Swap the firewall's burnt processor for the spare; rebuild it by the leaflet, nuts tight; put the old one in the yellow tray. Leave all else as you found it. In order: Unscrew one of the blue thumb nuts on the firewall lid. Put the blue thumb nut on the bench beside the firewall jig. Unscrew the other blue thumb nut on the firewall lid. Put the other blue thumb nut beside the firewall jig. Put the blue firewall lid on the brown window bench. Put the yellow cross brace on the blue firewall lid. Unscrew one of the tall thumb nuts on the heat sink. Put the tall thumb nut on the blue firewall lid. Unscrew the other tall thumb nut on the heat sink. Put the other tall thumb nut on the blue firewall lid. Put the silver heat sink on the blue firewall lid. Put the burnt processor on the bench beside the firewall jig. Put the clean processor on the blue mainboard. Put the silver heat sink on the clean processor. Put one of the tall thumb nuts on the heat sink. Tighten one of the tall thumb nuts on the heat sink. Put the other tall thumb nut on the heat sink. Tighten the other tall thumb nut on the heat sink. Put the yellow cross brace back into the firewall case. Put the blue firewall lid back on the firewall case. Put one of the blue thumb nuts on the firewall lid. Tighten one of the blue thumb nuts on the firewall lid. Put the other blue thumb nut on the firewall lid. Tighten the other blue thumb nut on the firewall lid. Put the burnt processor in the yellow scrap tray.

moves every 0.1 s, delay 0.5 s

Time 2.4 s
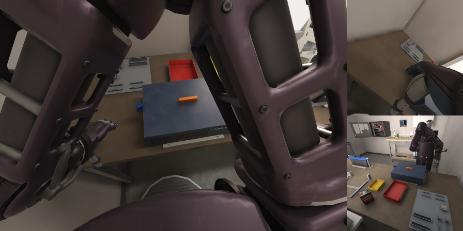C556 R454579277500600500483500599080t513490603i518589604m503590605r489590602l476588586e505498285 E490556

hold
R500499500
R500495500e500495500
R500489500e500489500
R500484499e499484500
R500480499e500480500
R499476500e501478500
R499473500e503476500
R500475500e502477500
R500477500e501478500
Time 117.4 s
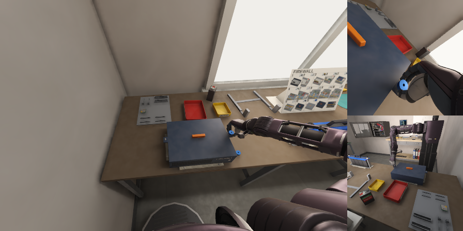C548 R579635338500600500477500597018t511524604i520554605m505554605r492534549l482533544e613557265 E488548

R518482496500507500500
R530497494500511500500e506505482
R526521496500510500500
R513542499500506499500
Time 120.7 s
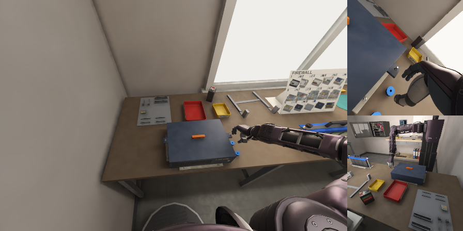C548 R589644337500600500490500599042t512511604i520566605m506566605r491534555l482533549e613559265 E488548

Ri500501500
Rt500495501i498507501m499490496
Rt500487501i496515501m498476483
Rt500482500i495519499m499473467
Rt501484498i495514497m501483465
Rt500491498m501494480
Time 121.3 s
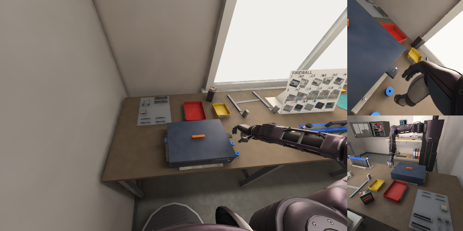C548 R589644337500600500489500599042t512511604i520567605m506566605r491534555l482533550e613559265 E488548

Rt500496499m501499491
Rm500500496
hold
Rm500500499
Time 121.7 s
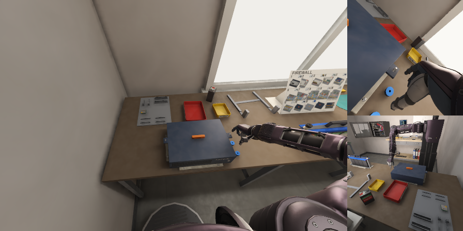C548 R589644337500600500489500599056t513494604i515586605m505538572r491534555l482533550e613559265 E488548

hold
hold
hold
hold
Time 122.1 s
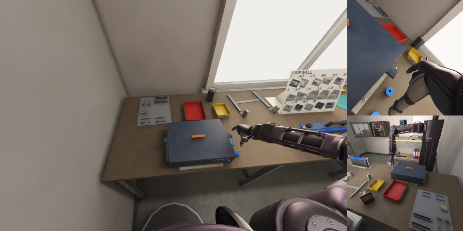C548 R589644337500600500489500599060t513490603i513589604m505537562r491534555l482533550e613559265 E488548

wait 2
R499488499t500502501i500498501
R497474499500499500500
R489463499500492500500
R478459499500483500500
R466468498500473500500
R458482498500466500500
R454491498500463500500
R453494498500462500500
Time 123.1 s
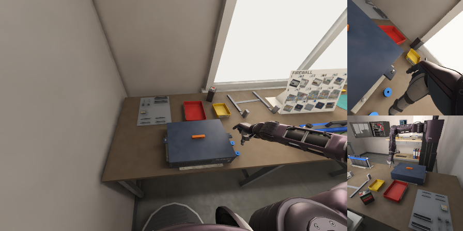C548 R588637337500600500488500599058t513491604i513587604m505537562r491534555l482533550e614558260 E488548

R452497498500462500500
R453500498500463500500
R453503498500463500500
R454507497500463500500
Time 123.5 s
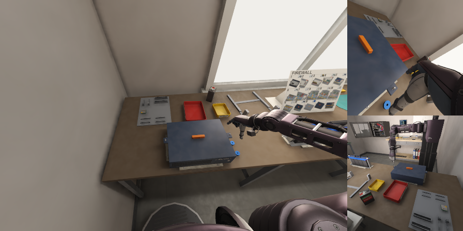C548 R574625336500600500450500586057t513492604i513587605m505537562r491534555l482533550e614557263 E488548

R456509497500464500500
R460511498500467500500e474507537
R470515498500476500500e477508529
R481517499500485500500e484508518
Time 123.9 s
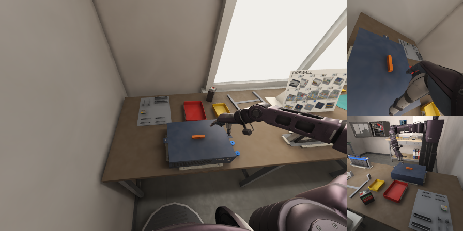C548 R555625335500600500412500548057t513492604i513587605m505537562r491534555l482533550e608557276 E488548

R491512498e491505510
R497504499500498500500
hold
hold
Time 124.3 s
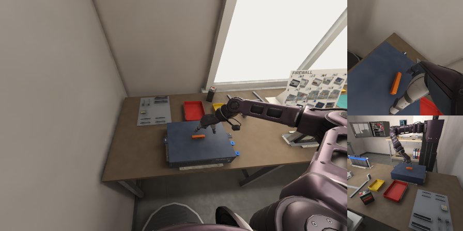C548 R538629335500600500400500500057t513492604i513587605m505537562r491534555l482533550e598561291 E488548

R500506499e498499501
R500513499e497503501
R499515499e497505501
R499513499e498506501
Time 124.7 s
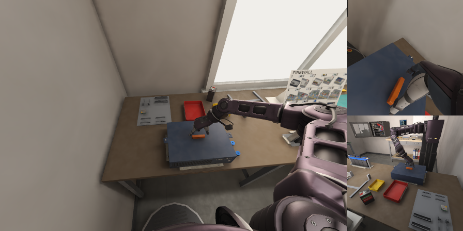C548 R534633334500600500400500491057t513492604i513587605m505537562r491534555l482533550e596561294 E488548

R500506500e499502501
hold
R499499499
hold
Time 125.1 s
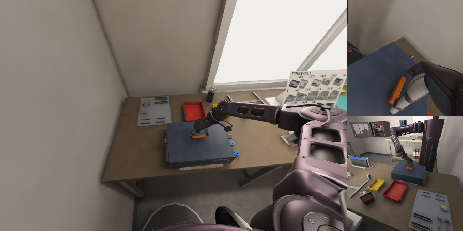C548 R535639334500600500400500491057t513492604i513587605m505537562r491534555l482533550e595565295 E488548

Rt500505501i500493501
Rt500510501
Ri500494500
Rt500497500
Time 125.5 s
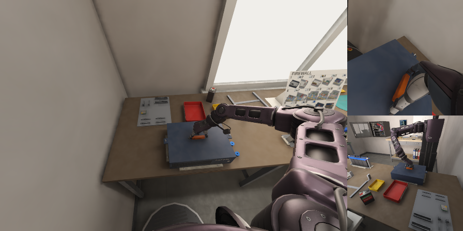C548 R535641334500600500400500491057t513492604i513587605m505537562r491534555l482533550e594565295 E488548

Rt500501500i500494501m500500499
Rt500510502i500486502m500500497r500500498l500501498
Rt500521503i500479501l501500498
Ri501481500m500500497r500500498l501500498
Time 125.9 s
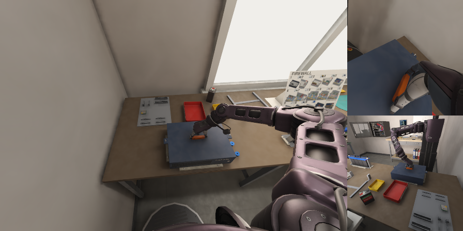C548 R535641334500600500400500491050t513495604i513580606m505537562r491534555l482533550e594565295 E488548

Rt501520502i501479499m500500497r500500498l500500498
Rr500500498l500500498
Rm500500497r500500498l500500498
Rr500500498l500501498
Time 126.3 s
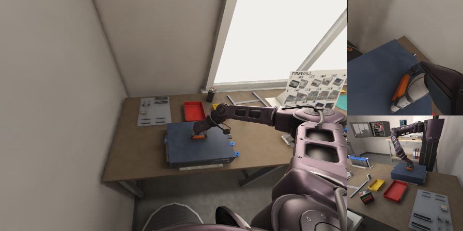C548 R535640334500600500400500491048t513496605i513577606m505537560r492534554l482533549e594565295 E488548

hold
Rm500500498r500500498l500501498
R499498500
R499497500
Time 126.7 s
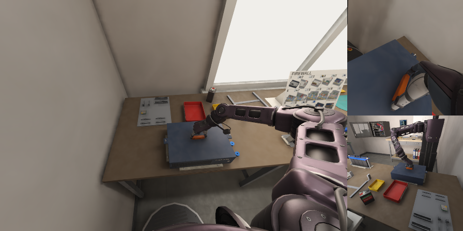C548 R535640334500600500400500491045t513499606i513577606m505537556r492534551l482533546e594565295 E488548

R499494499m500501499r500501499l500501499
R499491499
R499486499
R499483499
R499486499t500517501r500501499
R499492499
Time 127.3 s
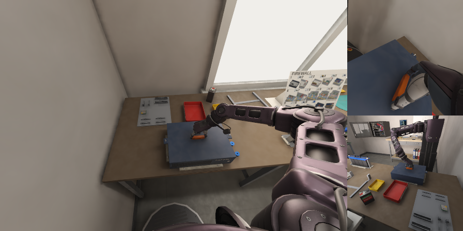C548 R535640334500600500400500491045t513499606i513577606m505537554r492534549l482534543e594564295 E488548

hold
hold
R491497498500504500500
R483495496500509500500
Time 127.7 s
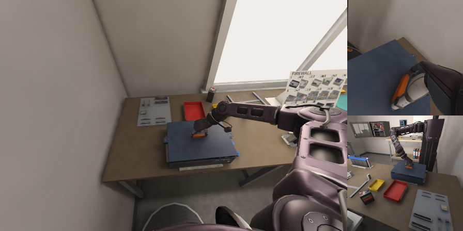C548 R535635334500600500400500491046t513499606i513577606m505538553r492535548l482535543e596562294 E488548

R474493495501513500500
R468493495501517500500e493491508
R465492494500519500500e488486513
R464492494500519500500
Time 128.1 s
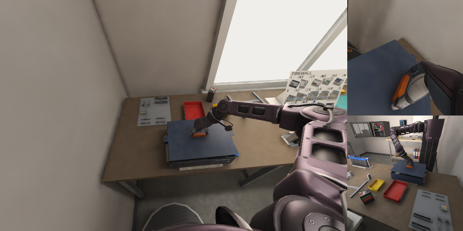C548 R534635334500600500400500492046t512499605i513576606m505538553r492535547l482535543e595562294 E488548

R464492493500519500500
R464492493500520500500
R463493493500520500500
R463494494500520501500
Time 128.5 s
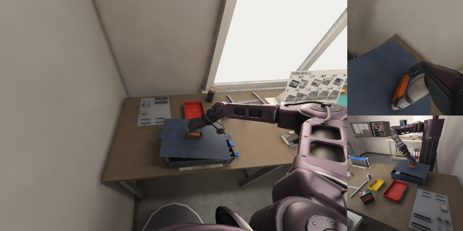C548 R523633333501600500401501512046t512499605i513576606m505538553r492535547l482535543e592559297 E488548

R464495495501520501500
R464495495501520500500
R464496494501520500500
R463498493500520501500
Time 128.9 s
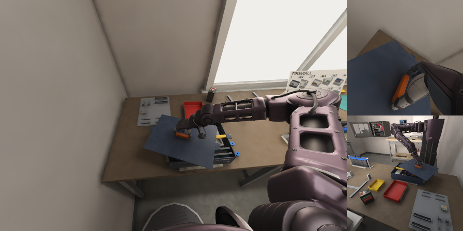C548 R509630331501600500408501539046t512499605i513576606m505538553r492535547l482535543e585557304 E488548

R464500494500520501500
R465500494501520500500e457514512
R464501493501520500500e451509511
R463502493500519500500e448501510
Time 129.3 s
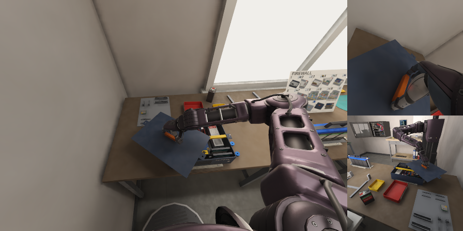C548 R494629329501600500422501563046t512499605i513576606m505538553r492535547l482535543e574566310 E488548

R464504493500519500500e445494508
R465503494500519500500e444492504
R465504494500519500500e443489500
R465506494500519500500e439484496
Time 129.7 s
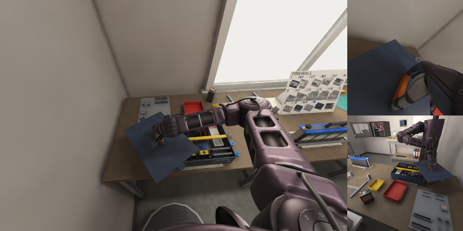C548 R479630327500600500444500583046t512499605i513576606m505538553r492535547l482535543e556572315 E488548

R470519495501516500500e446489492
R475532496501513500500e460514487
R486543497500507500500e482542484
R496547498e499553483
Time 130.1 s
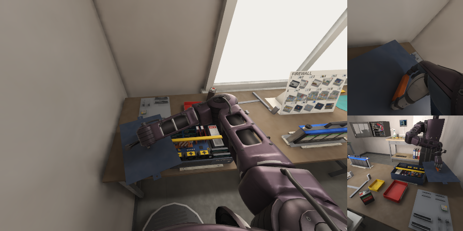C548 R464632324500600499469501595046t512499605i513576606m505538553r492535547l482535543e533570317 E488548

R502541499e505546484
R502531499e505532487
R501520498e503522490
R501511498e503515493
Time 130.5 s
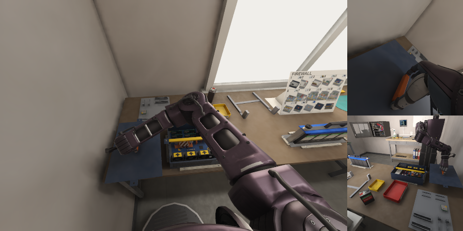C548 R452643323500600500490500600046t513499605i513576606m505538553r492535547l482535543e516575312 E488548

R501504499e502507497
Rt499518502r499501500
hold
hold
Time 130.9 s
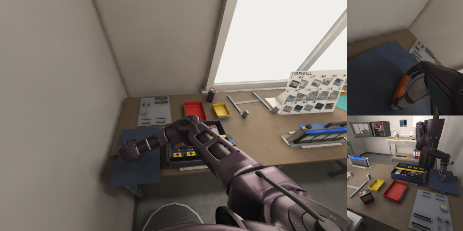C548 R452659323500600499491501600046t513499605i513576606m505538553r492535547l482535543e517590306 E488548

R500500499t499514501i501485500
Rt500505501i500495501
Rt500499500i500501500
Rt500497499i500503500
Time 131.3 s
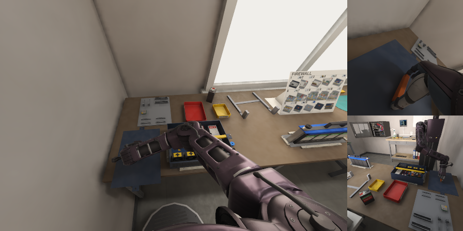C548 R452661323500600500491500600046t512498606i512576606m505538553r491536547l482535543e517592305 E488548

R500500500500499500500t500497499i500503500
R500499500
R500491499i500504500m500499502r500500501l500500501
R499482499i500504499m500499505r501497503l501497503e500485508
R499473499t501499500i501503499m500499506r500499503l500499503e497472513
R500468499t501498500i501503499m500500505r500499506l501498503e496465515
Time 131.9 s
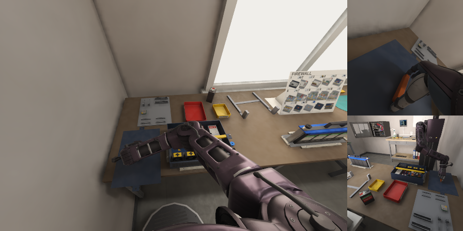C548 R452662323500600500490500600051t512495605i512580606m505538553r491536547l482535543e518592305 E488548

R500470499i500504499m500500504l500500504e497465513
R500477500m500500503e495473508
R500487499r500500502e497483504
Rl501500501
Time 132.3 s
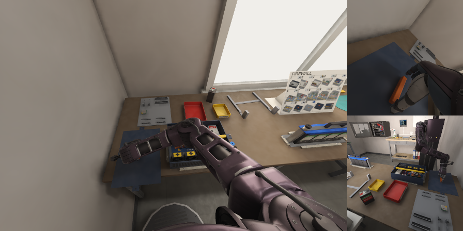C548 R452655323500600500490500599053t512494604i513583606m505537558r492534550l482533545e517586308 E488548

R499499499
hold
Rl500500501
Rt500499500i501501500m500500504
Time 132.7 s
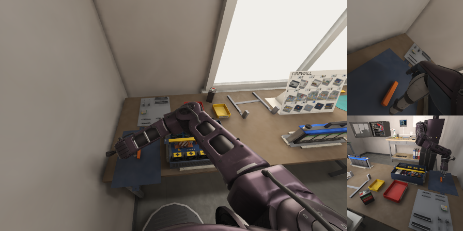C548 R452645323500600500490500599056t513492604i513586605m505537562r491534555l482533549e516575312 E488548

Ri503502500m499504519
Rt500498500i506502500m499521536
Rt500498499i506502499m500541535
Rm501543522
Rm501531506
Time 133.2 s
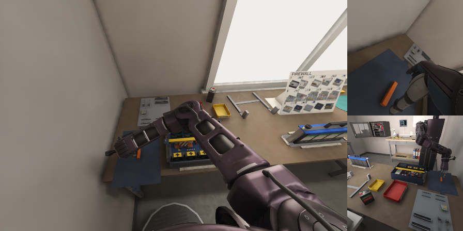C548 R452645323500600500490500599057t513492604i513587605m505536563r491534555l482533550e516574312 E488548

Rm501517500
hold
Rm500503500
hold
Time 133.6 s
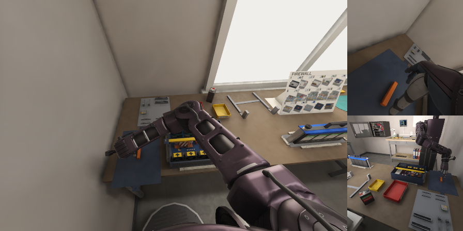C548 R452645323500600500490500599078t513489603i519587605m505573605r491534555l482533550e516574312 E488548

hold
hold
hold
hold
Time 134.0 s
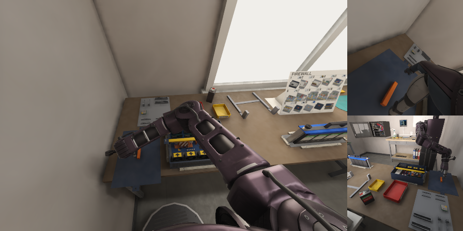C548 R452645323500600500490500599080t513490603i520586605m505590605r491534555l482533550e516574312 E488548

hold
R500488499t500505501i500499500m500496500
R501476499t500517502i500490500m500488500e503480506
R509466501t500517501m500488500e505465509
R520463503t500513500i500493499m500488500e512451511
R535475505t500505500i500492499m500488500e521452510
R548489506t500505500i500499500m500498500
R554497507t500512499i500497500m500497499r500500499l500500499
R555500508t500502500i501500500m500499500r500499500l501500500e544484504
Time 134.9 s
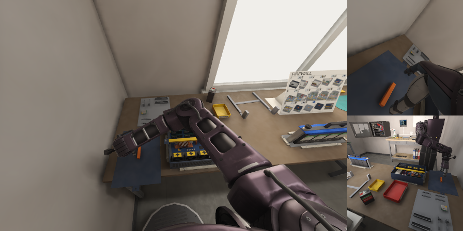C548 R453639323500600500490500599067t513500605i519578607m505581605r491534555l482533550e517566314 E488548

R554500508t500507499i500494499m500494499r500500499l500500499e543481501
R553499507500501499500t500497501i500496500m500496501r500500501l500500501e546488498
R553499506t500502500i500498500m500498500r500501500l500499500e550494495
R553500506t500496500i500499500l501500500e552495491
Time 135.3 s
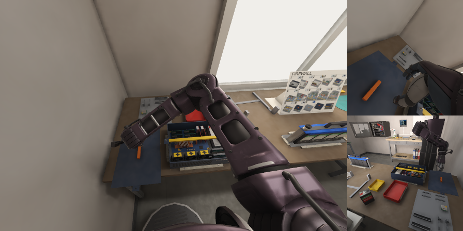C548 R469630326500600500490500599049t513510605i519572606m505572605r491534555l482533550e532553318 E488548

R553500507e557500486
R553500507e564509479
R553500507r500499500e567517471
R552501507e565521464
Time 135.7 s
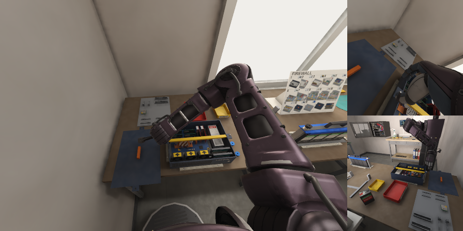C548 R492630329500600500490500600040t513515605i520568605m505567605r492534555l482533550e551547318 E488548

R550507507
R543514506e542523464
R526521503
R511524501
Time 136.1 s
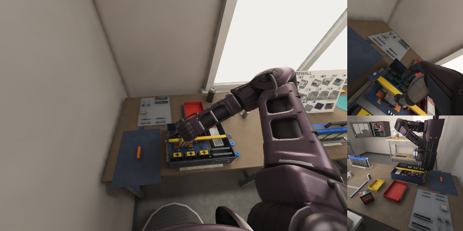C548 R514630332500600500490500600042t513512604i520567605m505567605r492534555l483533550e577550309 E488548

R501517500
hold
hold
hold
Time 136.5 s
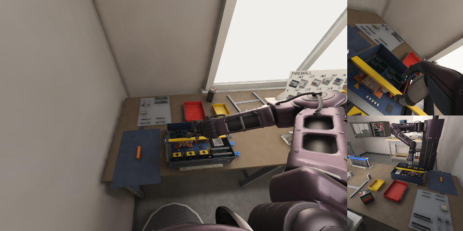C548 R533634335500600500491500600042t513512604i520567605m505567605r492533555l483533550e594559296 E488548

R499501500500502500500t500505500i500495500m500496500
R499504500500503500500
R499507500t500505500i500495500m500495500
R499508499t500504500i500495500m500496500
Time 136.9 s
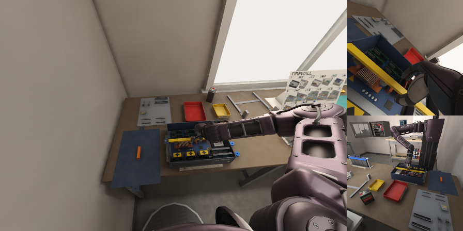C548 R535640335500600500490500600042t513512604i520567605m505567605r492533555l483533550e594562296 E488548

R499508499t500504500i500496500m500496500
R499507499i500496500m500496500
R499504500500499500500t500503500i500496500m500496500
Rt500504500i500496500m500496500
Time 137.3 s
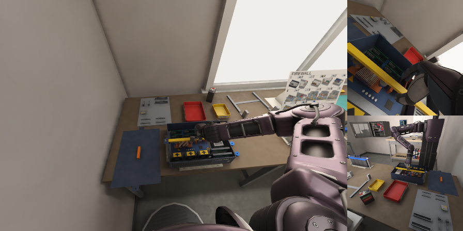C548 R535641335500600500493500600034t513516604i520563605m505563605r492533555l483533550e593563297 E488548

Rt500504500i500496500m500496500
Rt500504500i500496500m500496500
Rt500504500i500496500m500496500
Rt500504500i500495500m500496500
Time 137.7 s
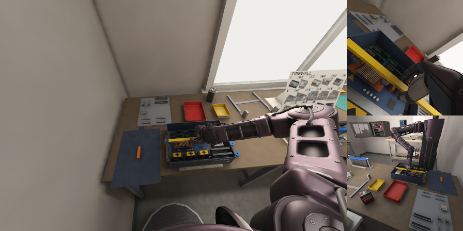C548 R535644335500600500493500600025t513520604i520557605m505558605r492533555l483533550e592564297 E488548

R499500499500499500500t500504500i500501500m500495500
Rt500502499i500498499m500499499
Rt500507497i499496498m500498498r500501499l500500499
R499499499t501511496i499493498m500495497r500500497l500500498
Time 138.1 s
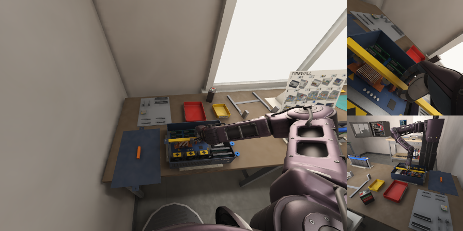C548 R535645335500600500492500600016t513524604i520553605m505553605r492533555l483533550e592564297 E488548

R499498499
R499496499r500500498l501500498
R499494499r500500498l501500498
R499492499r500500498
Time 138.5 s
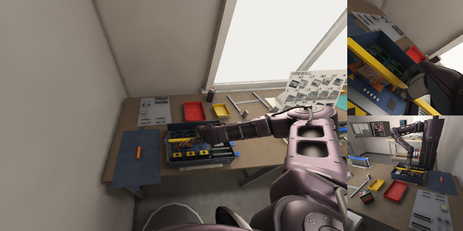C548 R535645336500600500491500600013t513526604i520552605m505552605r492534555l483533550e592564297 E488548

R499488499r500500498l500500498
R499486499
R500491499r500500498l500500498
R499496500
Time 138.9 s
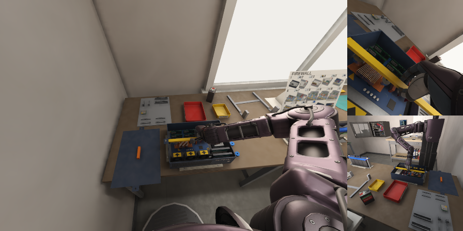C548 R535644335500600500491500600012t513527604i520551605m506552605r492534552l483533547e593564297 E488548

hold
hold
R496488498500498500500r500501499l500501499
R491478497500496500500e501488500
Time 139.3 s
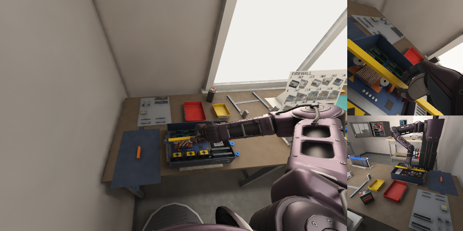C548 R535639335500600500491500600012t513527604i520551605m506551605r492533550l482533545e594562296 E488548

R478478496500491500500e495486507
R465484495500485500500
R456489494500481500500r499501499l500501500
R454492493500480500500
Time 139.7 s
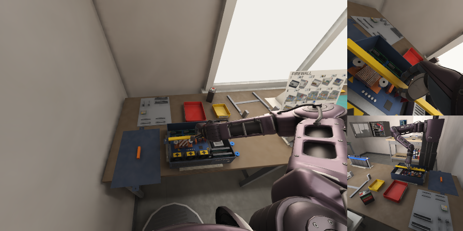C548 R535639335500600500491500600012t513527604i520551605m506551605r492533549l482533544e594561296 E488548

R455493493500480500500e474496519
R456494493500481500500e473493519
R456494493500481500500e472493518
R455496493500481500500e470494517
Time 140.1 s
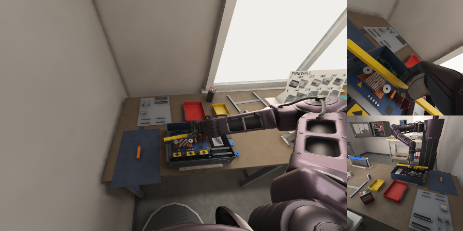C548 R524631334500600500475500597012t513527604i520551605m506551605r492534548l482534543e589557301 E488548

R455496493500480500500e469495516
R456497492500481501500e468495514
R456499492500481501500
R456500493500481500500
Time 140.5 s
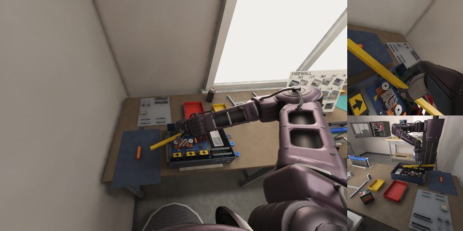C548 R506628331500600500449500586012t513527604i520551605m506551605r491535547l482535543e577555309 E488548

R456502493500480500500e460493509
R455502493500480501500e458492508
R455503492500481501500e456493505
R456503492501481500500e453490502
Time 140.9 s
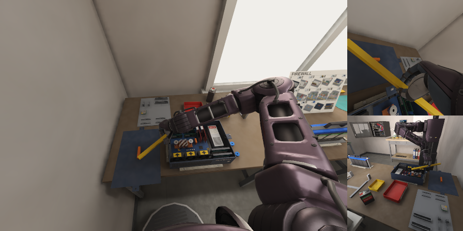C548 R487628328500600500427500568012t513527604i520551605m506551605r491535547l482535543e563554315 E488548

R456506492501481500500e453494499
R456505493500481500500e453497496
R456507493500481500500e458510495
R457511494501481501500e469533496
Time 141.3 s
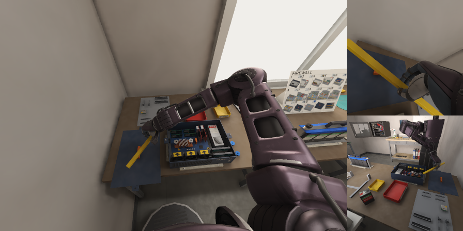C549 R469628326500600499410500544012t513527604i520551605m506551605r491535547l482535543e545550318 E488548

R468527494500486501500e482549495
R482543496500491500500
R493551498500496500500
R498552498
